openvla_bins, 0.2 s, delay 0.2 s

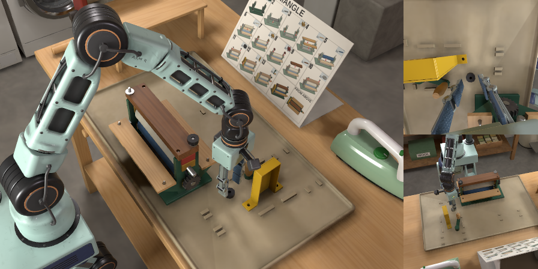R 76 129 1280, -1 66 75, -67 56 -49, 45. Base. Camera 1112, 0 -66 -75

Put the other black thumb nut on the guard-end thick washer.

128 128 128 128 128 128 82 128 128 128
